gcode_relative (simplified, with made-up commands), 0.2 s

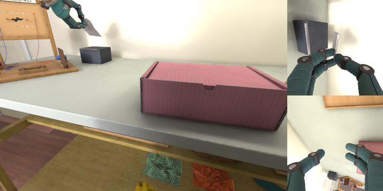R 633 -248 966, 32 38 -87, -95 12 -30, 44, tips 0 -31 146, 12 30 146, -12 30 147. L 753 480 969, 88 0 -47, 47 -1 88, 0, tips 0 7 143, 12 -7 145, -12 -3 144. Base. Head 17 25. Camera 183 27 936, 86 26 -43, 29 -96 0

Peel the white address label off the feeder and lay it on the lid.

T2 M100 (thumb) 0.0 -1.2 -0.3
T2 M100 (index) 0.0 -1.6 0.2
